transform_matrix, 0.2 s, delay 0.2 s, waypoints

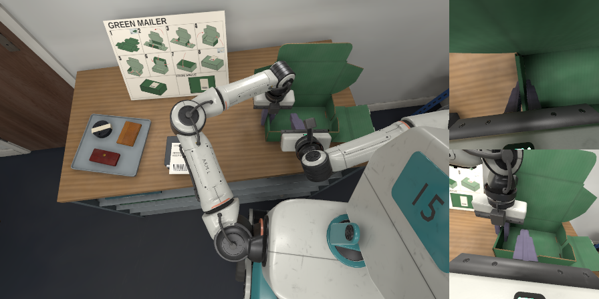R 441 81 132, 82 8 -57, 10 -99 0, 0. L 481 163 21, -5 5 -100, 11 -99 -6, 13. Base. Camera 46 234 819, 35 9 -93, 11 -99 -5
right matrix: 0.563 0.104 0.820 0.441 0.061 -0.995 0.084 0.081 0.824 0.003 -0.567 0.132; gripper: 0.000
left matrix: 0.993 0.110 -0.048 0.481 0.113 -0.992 0.053 0.163 -0.041 -0.058 -0.997 0.021; gripper: 0.013
base: 0.000 0.000 0.000

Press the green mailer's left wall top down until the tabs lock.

right matrix: 0.564 0.108 0.818 0.440 0.060 -0.994 0.089 0.084 0.823 -0.001 -0.568 0.131; gripper: 0.004
left matrix: 0.992 0.111 -0.062 0.481 0.115 -0.991 0.063 0.163 -0.054 -0.070 -0.996 0.020; gripper: 0.010
